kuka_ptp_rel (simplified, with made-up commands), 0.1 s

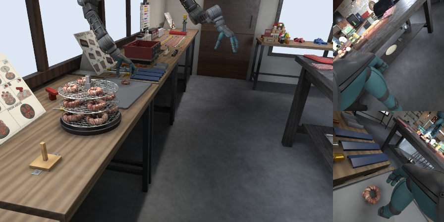R joints -61 3 24 114 71 -56 -99, 83 -314 929, 0 1 -100, 65 76 1, 68, tips 15 5 124, 24 88 125, 6 88 125, -10 40 66. L joints 33 18 -53 94 8 -78 53, 562 45 1103, 0 0 -100, -100 0 0, 96, tips 15 12 123, 21 -106 124, 4 -106 125, -13 -107 122. Torso joints 638. Base. Camera 1032 -1449 1368, -45 79 -42, 86 52 5

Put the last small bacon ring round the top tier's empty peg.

R: PTP_REL {A1 0.10, A2 -0.01, A3 -0.11, A4 -0.15, A5 -0.06, A6 0.08, A7 -0.04}
R: GRIP(67.9)
